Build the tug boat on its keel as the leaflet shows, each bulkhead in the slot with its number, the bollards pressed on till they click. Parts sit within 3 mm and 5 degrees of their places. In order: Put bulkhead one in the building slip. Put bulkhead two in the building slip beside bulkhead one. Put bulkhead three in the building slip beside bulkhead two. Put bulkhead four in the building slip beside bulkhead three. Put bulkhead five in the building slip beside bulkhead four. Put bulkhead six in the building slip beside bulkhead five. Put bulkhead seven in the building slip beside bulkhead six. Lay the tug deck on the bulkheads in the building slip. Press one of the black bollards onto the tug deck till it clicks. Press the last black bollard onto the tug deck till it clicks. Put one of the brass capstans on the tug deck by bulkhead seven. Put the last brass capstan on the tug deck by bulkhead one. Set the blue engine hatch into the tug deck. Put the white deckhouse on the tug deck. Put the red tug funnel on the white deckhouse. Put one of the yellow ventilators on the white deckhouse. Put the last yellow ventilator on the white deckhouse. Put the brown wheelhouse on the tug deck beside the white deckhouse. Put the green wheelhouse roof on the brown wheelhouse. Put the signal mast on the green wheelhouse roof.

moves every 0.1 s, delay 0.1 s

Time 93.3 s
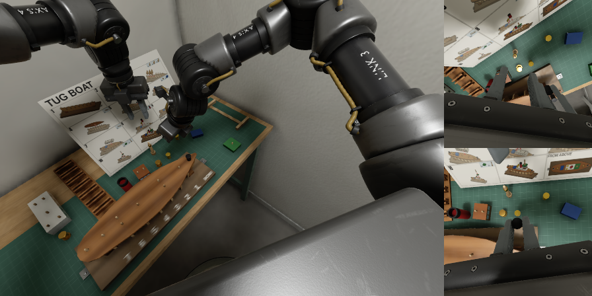C552 R453612346455586524546499589016e534522346 L432602363500600500600500509036e415520304

R476495437498482497500e467492487
R477496437498482497500e466493485
R477496437499481497500e464494482
R477496438499481497500e463494479
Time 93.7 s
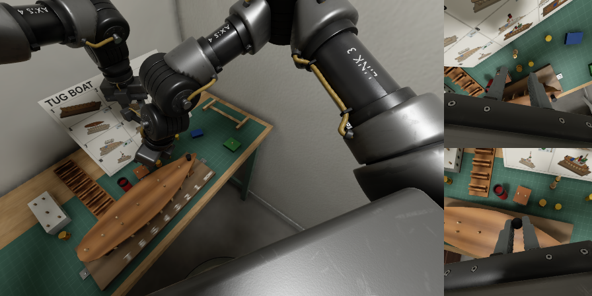C552 R443610320454588510520500598016e520519339 L432602363500600500600500509036e415520304

R479497442499482497500
R481499449500485498500
R487506465500490499500
R494513482500494499500
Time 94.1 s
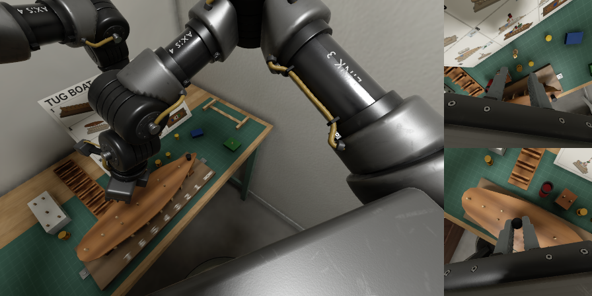C552 R434609297457590499496499600016e506518331 L432602363500600500600500509036e415520304

R498511493
R500504499
hold
hold
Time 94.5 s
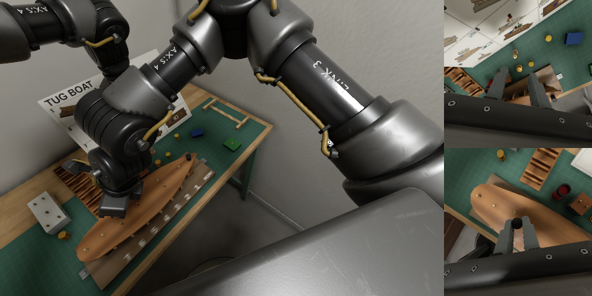C552 R433613294457590497493499600016e504520330 L432602363500600500600500509036e415520303

B500500501
B500500510
B500500526
R499500499 L498500499 B500500544
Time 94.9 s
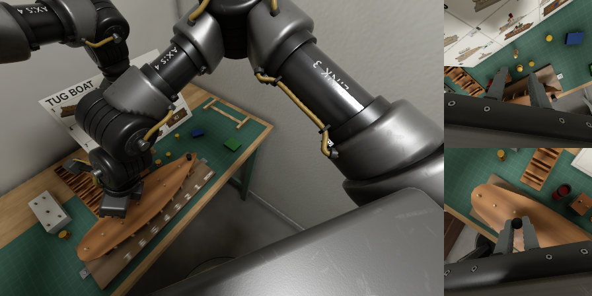C552 R433613294457590497493500600016e502520330 L432602363500600500600500509036e413520302

B500500556
R497500498 L496499498500499500500 B500500562
B499500559
B499500551
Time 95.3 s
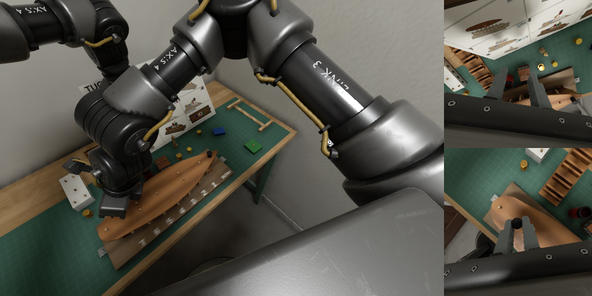C552 R433613294458591497493499600016e502520330 L432602363500600500600500509036e413520302

L503500500 B499500537
B499500519
R502500501 L502500501
L503500501
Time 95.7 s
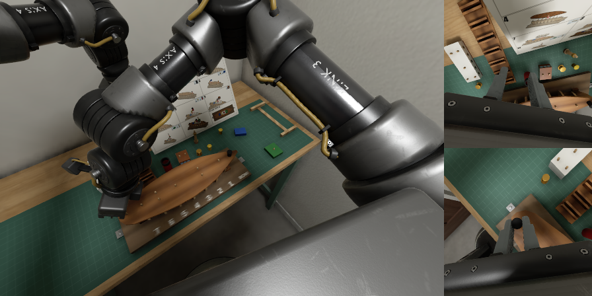C552 R433613294458591498493499600016e504520331 L432602363500600500600500509036e415520304

hold
R500500500 L500500500500501500500
hold
hold
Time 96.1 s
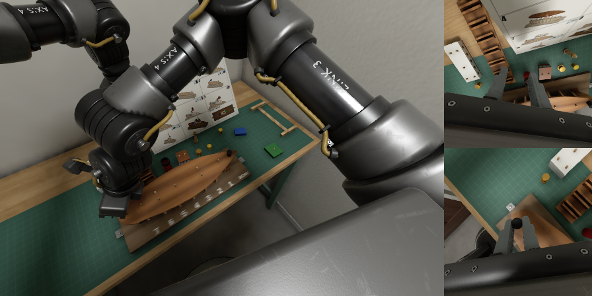C552 R433613294457590497493499600016e504520330 L432602363500600500600500509036e415520304

hold
hold
R501508500
R500517500
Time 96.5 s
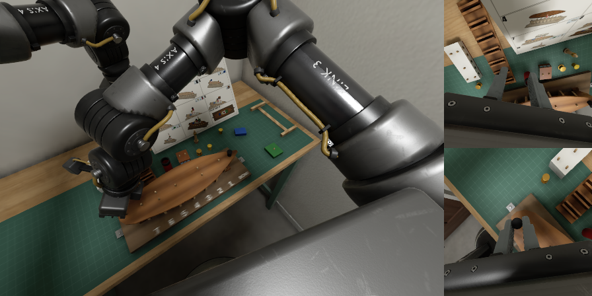C552 R433613294457590497493499600016e504521331 L432602363500600500600500508036e415520304

R500520500
R500518501499500501500
R501510500
R501504500500500500500
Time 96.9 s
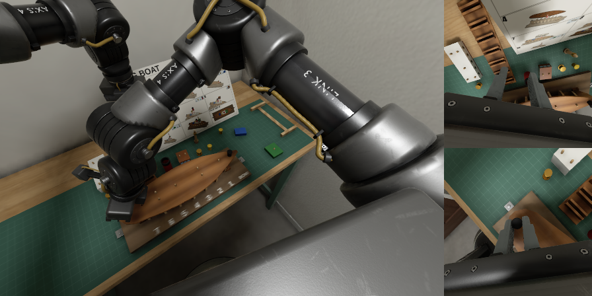C552 R433621294457590497493500600016e503528332 L432602363500600500600500509036e415520304

hold
hold
hold
R500501500
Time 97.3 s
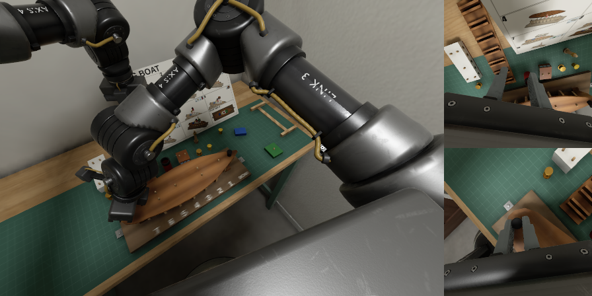C552 R433621294457590497493500600016e503527332 L432602363500600500600500509036e415520304

R500503500
R500504499
R500505499
R500505500
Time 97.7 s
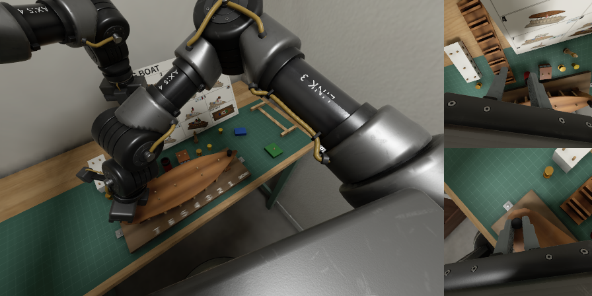C552 R433622294457590497493500600016e502529332 L432602363500600500600500509036e415520304

R501505500
R501505500
R500506500
R500506500
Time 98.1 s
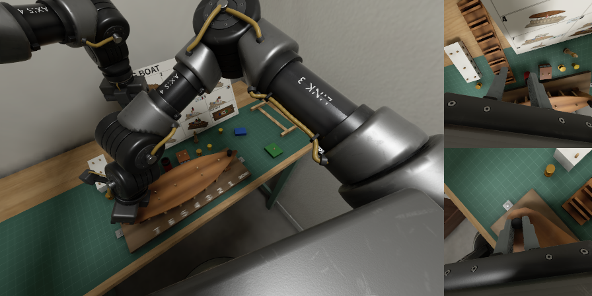C552 R433625294457590497493500600016e502531332 L432602363500600500600500509036e415520304

R500505500
R501507500
R501509500
R501511500
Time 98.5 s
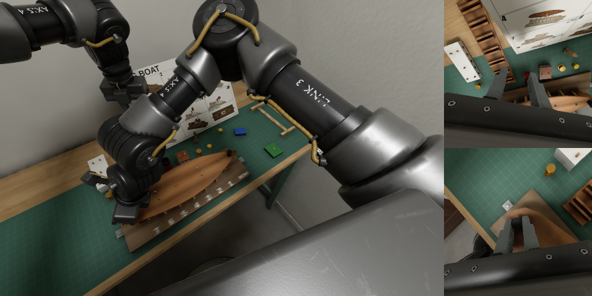C552 R433626294456590497493500600016e502532333 L432602363500600500600500509036e415520304

R501512500
R500500500500500499500
hold
hold
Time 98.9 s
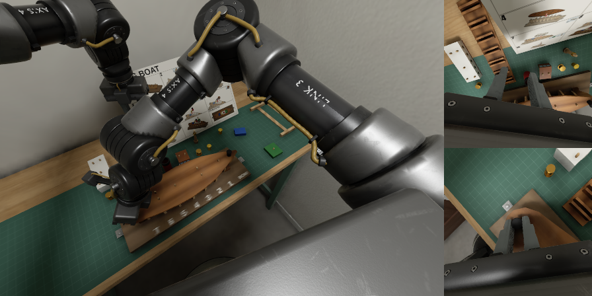C552 R433626294456590497493500600016e502531333 L432602363500600500600500509036e415520304

hold
hold
hold
R501500500500500499511
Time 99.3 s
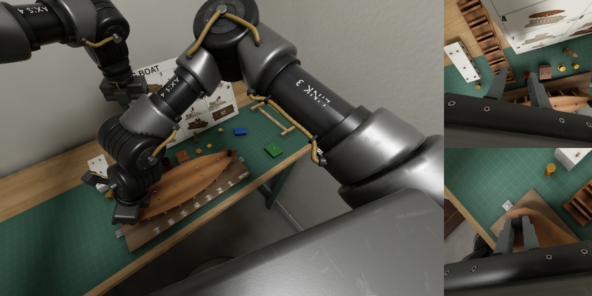C552 R433626294456590497493500600016e502532333 L432601363500600500600500509036e415520304

hold
hold
R500500500
hold
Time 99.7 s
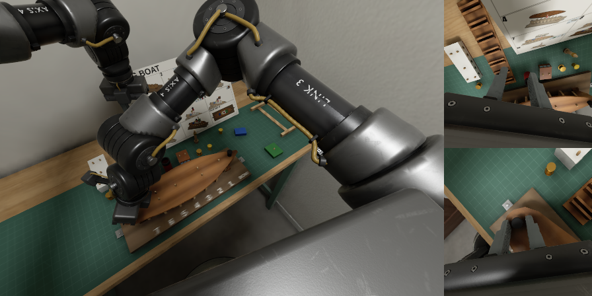C552 R433626294457590497493500600027e502531333 L432602363500600500600500509036e415520304

hold
R501487501 L494508489500500500504
R504474504500500498500 L487517476
R513472515500500496500 L479525463
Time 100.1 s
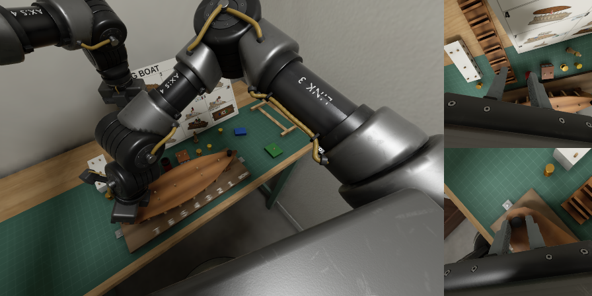C552 R434620295458591497493500600027e503527332 L429605358500600500600500509038e407521302

R524478526501500494500 L475529455
R534482538501500492500 L473532452
R540485544501500491500e538477513 L474533453
R542485548500500490500e540478512 L475533453499501500500
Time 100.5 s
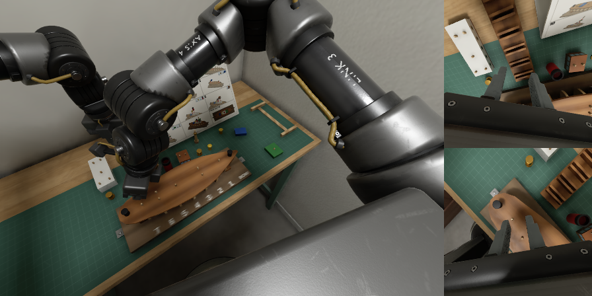C552 R447612309467595498493500600027e517517337 L419618339500600501600500508040e385527293

R543484548500500490500e539480509 L474533451
R542485547501500490500 L474532453
R542485547501500490500 L475532456
R542485547501500490500 L483529469e479517483
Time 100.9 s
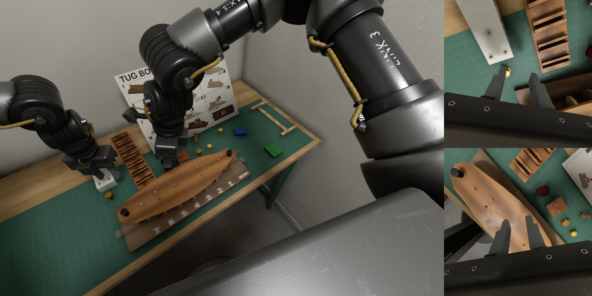C552 R465605329481598498493500600027e533510341 L407632319500600500600500508040e369535282

R542485547501500490500 L492526483e489514492
R543485548501500490500 L497516494e496509498
R542485546501500490500 Le498504499
R533487536501500492500 L500500500
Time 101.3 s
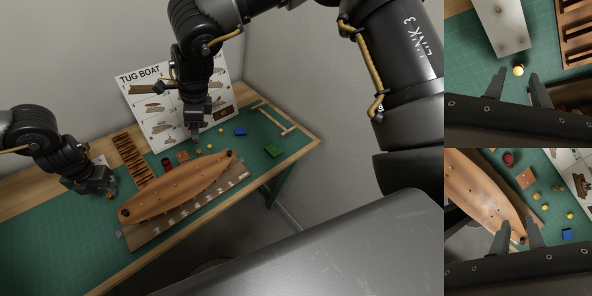C552 R483600349495600499493500600027e543504340 L405640315500600500600500508040e366540280

R523491526501500494500
R512495514
hold
hold
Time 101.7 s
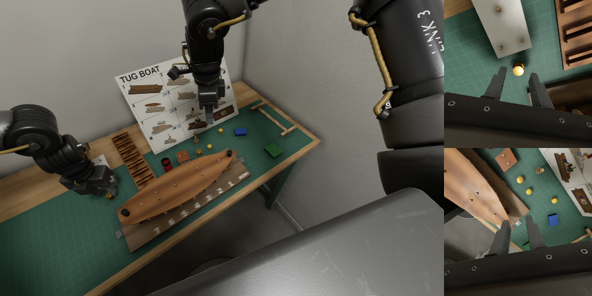C552 R490597356500600500493500600027e545502339 L405640315500600500600500508040e366540280

hold
hold
L500506500
L500512500
L500515500
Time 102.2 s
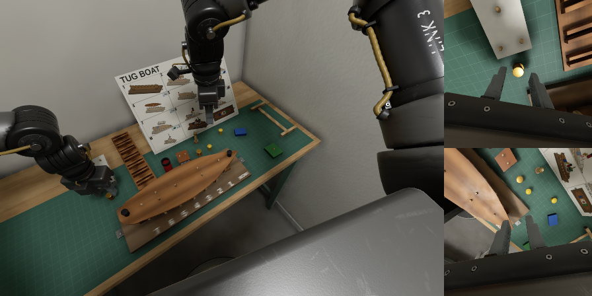C552 R490597356500600500493500600027e545502339 L405642315500600500600500508040e366542280

L500514500
L500511500
L500508500
L500505499
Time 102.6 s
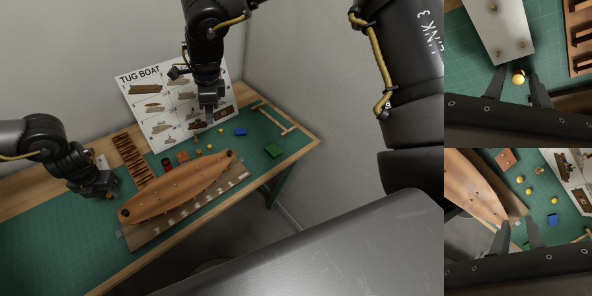C552 R490597356500600500493500600027e545502339 L405647315500600500600500508040e366545281

hold
hold
L500499500500500500460
hold
L501500500
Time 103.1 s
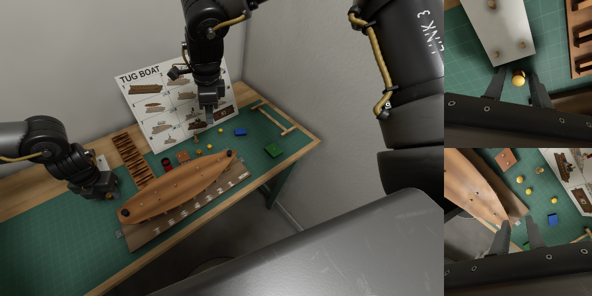C552 R490597356500600500493500600027e545502339 L405648315500600500600500508037e366546281

hold
hold
L500500500
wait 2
L500486500
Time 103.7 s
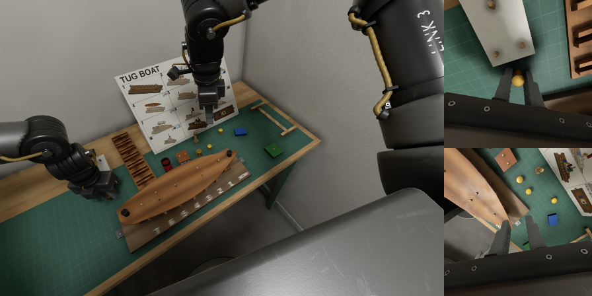C552 R490597356500600500493500600027e545502339 L405648315500600500600500508021e366546281

L501470500e500477497
L505459498500503500500e499469495
L512455495500507500500e502468496
L527461489500516500500e509471503
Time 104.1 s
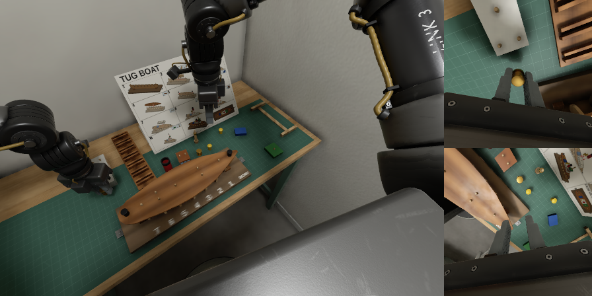C552 R490597356500600500493500600027e545502339 L407632314500600501600500503021e366534279

L541471483499525500500e520476513
L552479481499532500500
L556484479499534500500
L555488479499533500500
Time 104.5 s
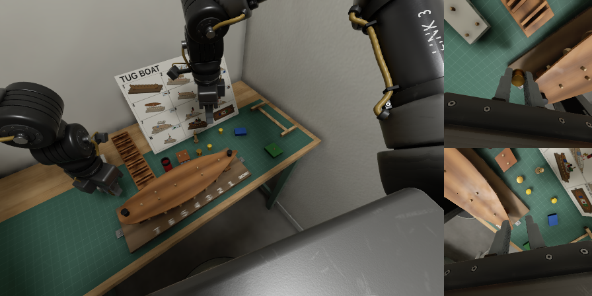C552 R490597356500600500493500600027e545502339 L428622306500600500592500461021e377525287

L546491481500528500500
L531501487500519499500
R500500500 L516511494500510499500
L506511498
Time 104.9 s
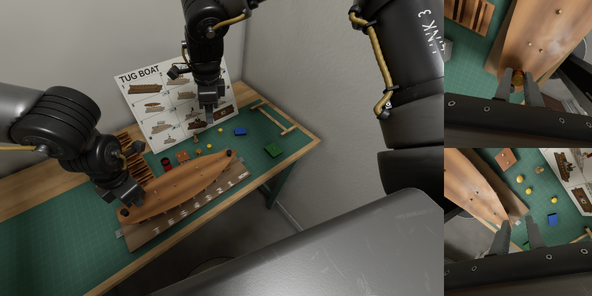C552 R490597356500600500493500600027e545502339 L441622300500600500576500435021e387525294

hold
L500500500500500500500
hold
hold
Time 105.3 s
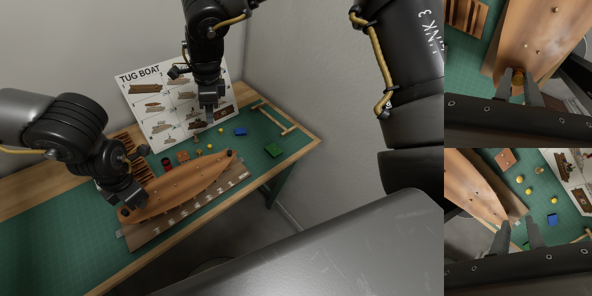C552 R490597356500600500493500600027e545502339 L442623300500600500576500435021e388526295

L500501500
L499503499
L499504499
L500505499
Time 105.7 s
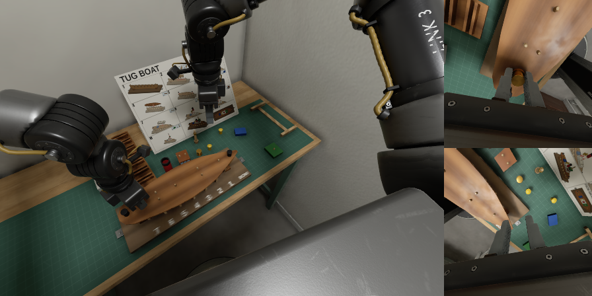C552 R490597356500600500493500600027e545502339 L442624300500600500576500435021e388527295

L501505500
L500505500
L500505500
L500505500
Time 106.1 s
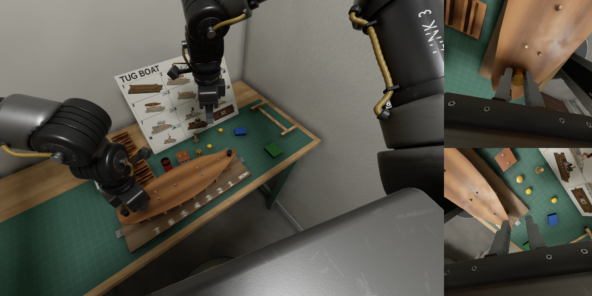C552 R490597356500600500493500600027e545502339 L442626300500600500576500435021e388529296

hold
hold
hold
L500501500500500500510
L500500500
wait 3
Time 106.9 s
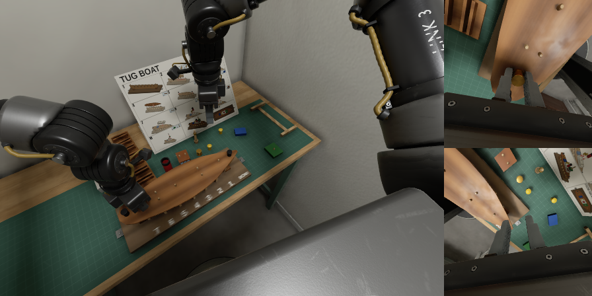C552 R490597356500600500493500600027e545502339 L442627300500600500576500435021e388529296

hold
hold
hold
hold
R495515501500500499513 L500488500
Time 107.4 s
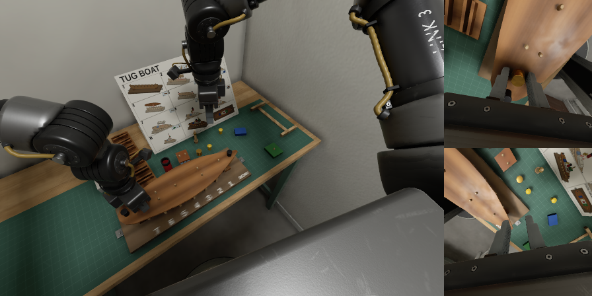C552 R490597356500600500493500600027e545502339 L442627300500600500576500435031e388529296

R490533503 L500475500
R485550504 L500462500
R481559505 L500455500
R480563505500499501500 L500460500
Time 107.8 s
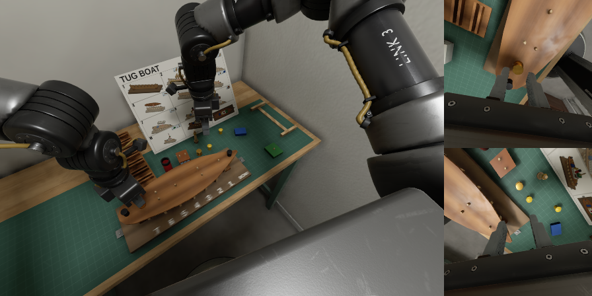C552 R484615358502600500493500600040e536515344 L442612300500600501576500435031e387517291

R480563505 L500470500499500499500e498474486
R484552504e481546505 L500485500e499486492
R488538503 L500495500e500496498
R494521502
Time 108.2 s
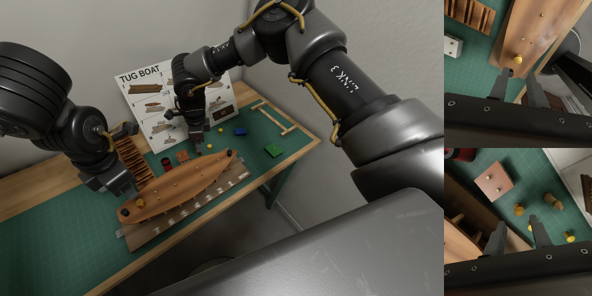C552 R477638359501600499492501600040e527534346 L442604300501600500576499435031e387511287

hold
hold
hold
hold
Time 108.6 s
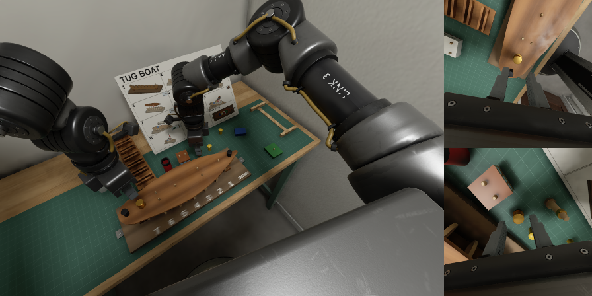C552 R477640360501600500492500600040e526536346 L442604300501600500576499435031e386511288

hold
R500506501
R500511501
R500514500
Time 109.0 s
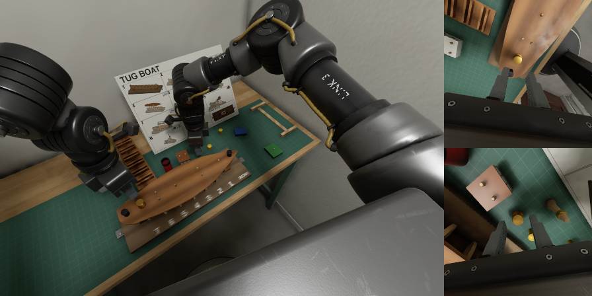C552 R477642360501600500492500600040e526538346 L442605300501600500576499435031e386511288

R500514500e499514501
R500513500e501516502
R501509500e501513501
Re502507501
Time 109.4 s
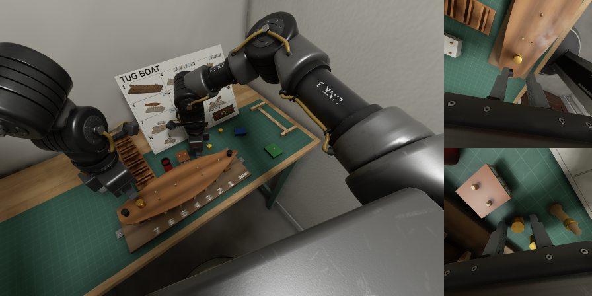C552 R477647360501600500492500600040e526543347 L442605300501600500576499435031e386511288

hold
hold
R500500500500500500460
hold
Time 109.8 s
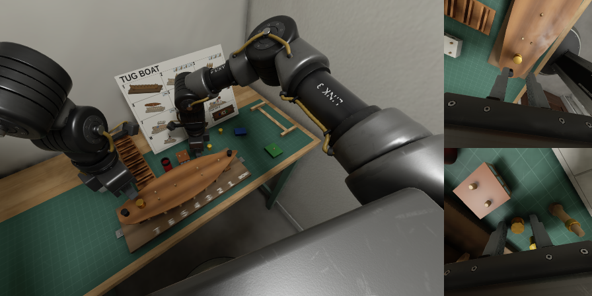C552 R477647360501600500492500600034e526544347 L442604300501600500576499435031e386511288

hold
hold
hold
hold
R500484500
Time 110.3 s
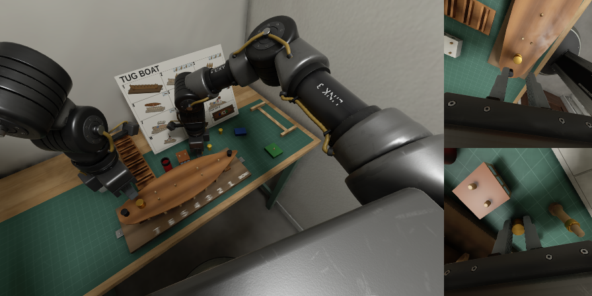C552 R477647360501600500492500600020e526544347 L442604300501600500576499435031e386511288

R501468499500500499500
R504455495500498499500
R510453488500496499500
R522459475500492500500
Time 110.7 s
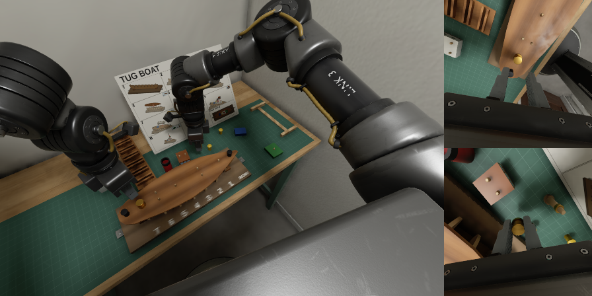C552 R479631358501600500489500599020e531531347 L442604300501600500576499435031e387511288

R533469463499488500500
R538477457499486500500
R536484459499487500500e529479499
R525498472499491499500
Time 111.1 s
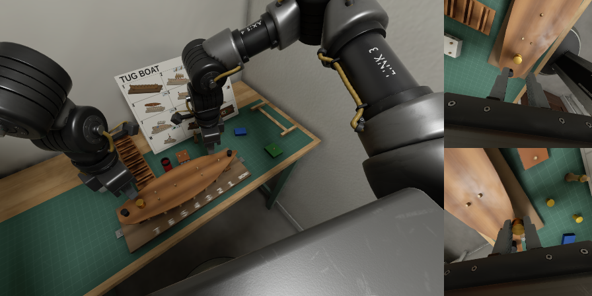C552 R493620341500600501471499596020e545520347 L442604300501600500576499435031e386511288

R513509484499495499500
R504510494
R501504499500499500500
hold
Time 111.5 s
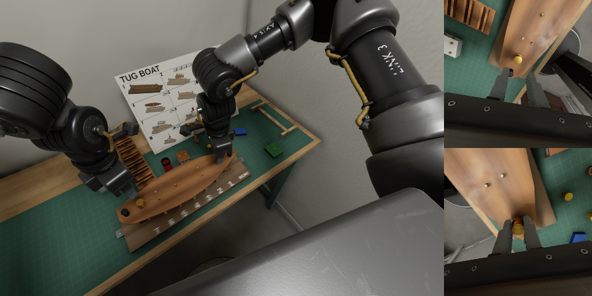C552 R496623337501600500467500594020e547521347 L442604300501600500576499435031e387511287

hold
hold
hold
hold
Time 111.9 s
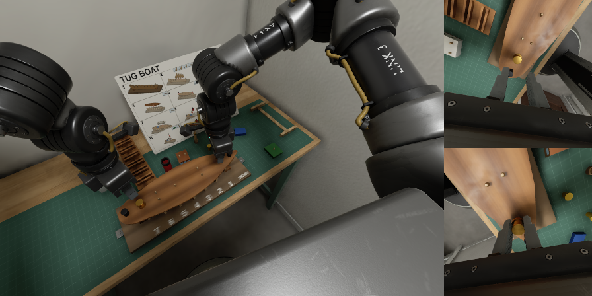C552 R496623337501600500467500594020e546521348 L442604300501600500576499435031e386511288

R499501499
R498502499
R499503499
R500504500
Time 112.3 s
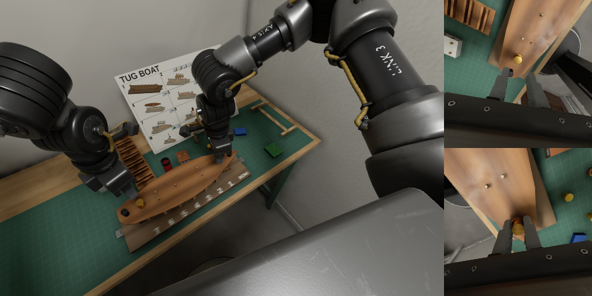C552 R496624337501600500467500594020e546522348 L442604300501600500576499435031e386511288

R500504500
R500504500
R500504500
R500504500
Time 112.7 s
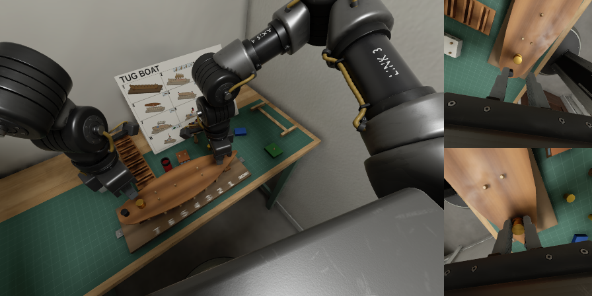C552 R496626337501600500467500594020e545523348 L442604300501600500576499435031e386511288

R500504500
R500503500
hold
R500501499
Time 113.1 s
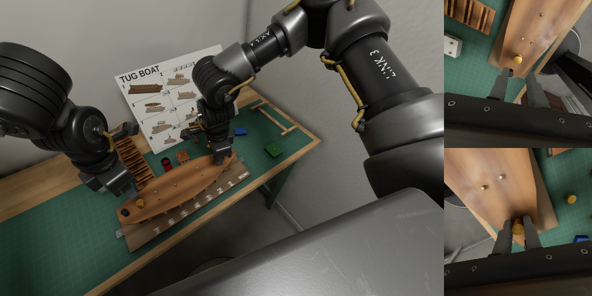C552 R496627337501600500467500594020e545524348 L442604300501600500576499435031e386511288

hold
hold
R500500500499500500511
hold
hold
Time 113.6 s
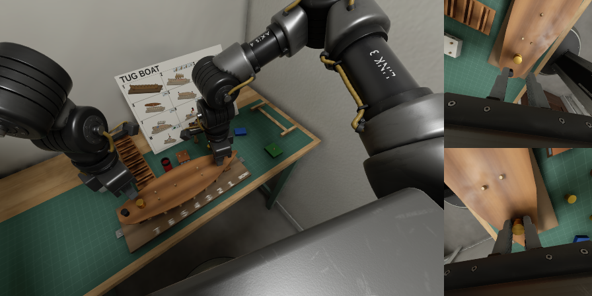C552 R496627337501600500467500594020e545524349 L442604300501600500576499435031e386511288

hold
hold
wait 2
R500484500
R501470501500502500535
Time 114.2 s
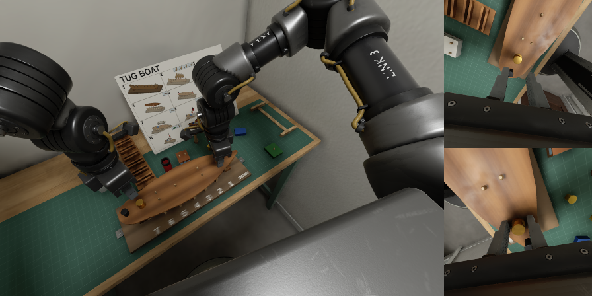C552 R496626337501600500467501594031e546523348 L442604300501600500576499435031e386511287

R504470508500509500500
R508479517499517500500
R512493527499526500500
R516506534500534500500
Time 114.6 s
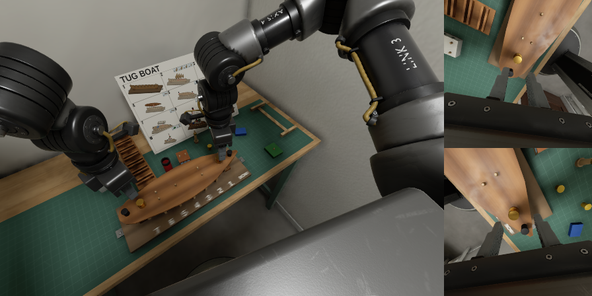C552 R498615342501600499484501599066e553518348 L442604300501600500576499435031e386511288

R517512537501538500500
R517513537501538500500e516512504
R517512537501538500500
R517512537501538500500
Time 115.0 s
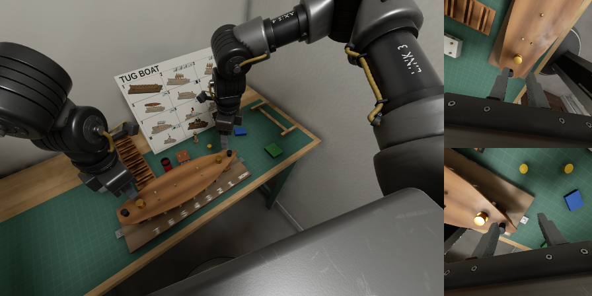C552 R505620357500600499538501593066e560523349 L442604300501600500576499435031e386511287

R516512537501538501500
R517513537501538501500
R517513538501538500500
R517513536500536500500
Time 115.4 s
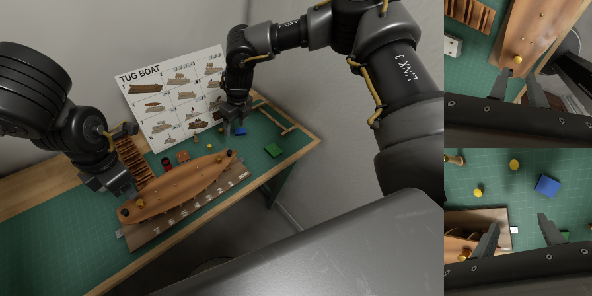C552 R513625373499600499582501557066e564531351 L442604300501600500576499435031e386511287

R515519533500533500500
R512526528501529499500
R507531518501518499500
R503530508501507500500
